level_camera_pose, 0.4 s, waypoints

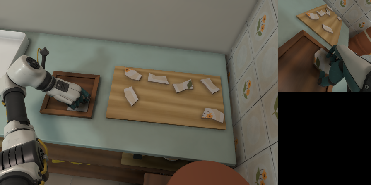R -206 760 419, 1 100 -2, 100 -2 -7, 30, tips 16 16 107, 16 78 107, 6 43 72, -10 41 61, -22 40 56. Base. Camera 779, 4 85 52, 100 -4 0
R449690355501600498600498493030t500500500i500500500m500500500r500500500l500500500 B500500500

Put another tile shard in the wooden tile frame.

R449687355501600498600499493030m500500501r500500503l500500502
